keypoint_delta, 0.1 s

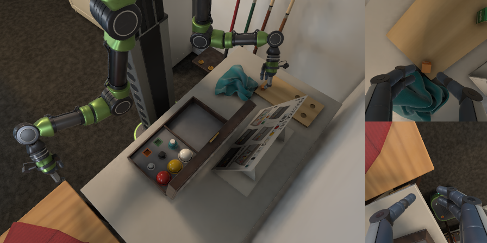R -527 988 343, 0 100 0, -47 0 88, 42, tips 0 -30 145, 12 29 146, -12 29 146. L 403 1051 846, 0 100 0, -1 0 -100, 41, tips 0 30 146, 12 -29 146, -12 -29 146. Base. Camera 1120, -2 86 50, 100 3 0

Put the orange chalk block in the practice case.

R500500500502500496498500504t500499500i500500500m500500500 L498524500503501510503500492t500493498i500505499m500505499 B500500500
